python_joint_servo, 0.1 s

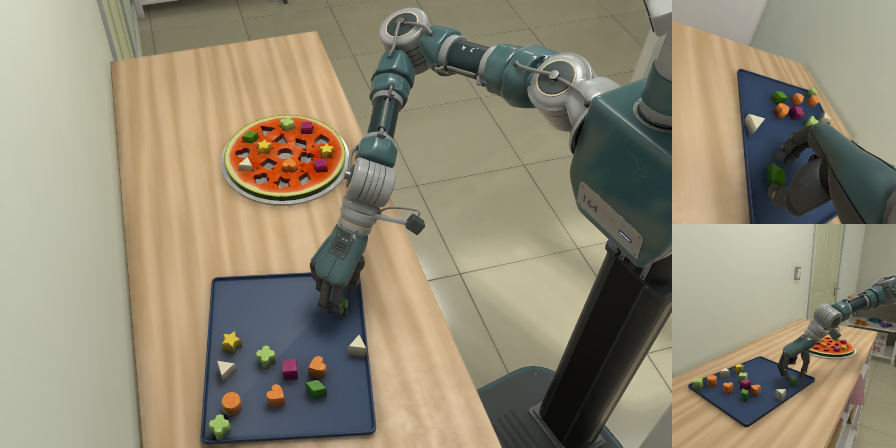R joints 51 75 -74 124 50 -44 32, 445 -199 44, 0 1 -100, 88 47 0, 32, tips 15 23 124, 24 70 125, 7 71 125, -10 40 66, -21 39 60. Torso joints 742. Base. Camera 803 465 1067, -31 -60 -74, -89 46 0
arm.servo_j([0.882, 1.300, -1.298, 2.167, 0.864, -0.764, 0.567])
arm.gripper.move(0.032)
arm.move_thumb(0.015, 0.023, 0.124)
arm.move_index(0.024, 0.070, 0.125)
arm.move_middle(0.007, 0.071, 0.125)
arm.move_ring(-0.010, 0.040, 0.066)
arm.move_little(-0.021, 0.039, 0.060)
torso.move(0.742)
base.move(0.000, 0.000, 0.000)

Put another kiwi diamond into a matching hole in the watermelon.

arm.servo_j([0.865, 1.291, -1.304, 2.154, 0.840, -0.750, 0.574])
